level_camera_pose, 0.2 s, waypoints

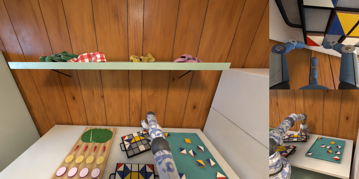R 94 720 773, -16 91 38, -98 -20 5, 52, tips 0 -38 138, 30 19 140, -24 14 132. Base. Camera 768, 0 35 94, 100 0 0
R523680443484591538402480505052t500500500i500500500m500500500 B500500500

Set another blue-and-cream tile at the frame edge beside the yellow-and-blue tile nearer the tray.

R526677441484591538402480505059t500499502i502500500m492505507
